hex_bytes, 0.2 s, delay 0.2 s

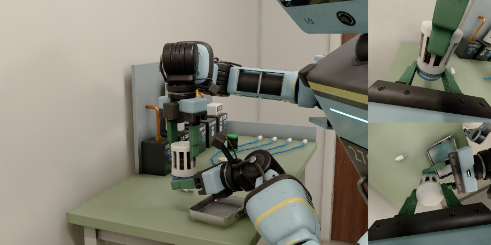R -5 259 975, 1 100 1, 70 -1 -71, 56. L -3 335 974, -77 28 57, 59 0 80, 57. Base. Camera 412, 0 20 98, 100 1 0

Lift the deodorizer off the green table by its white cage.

7FB7FB7FD7F980B7DD6567FE7FC7FD7EB7FB7F793A800800800
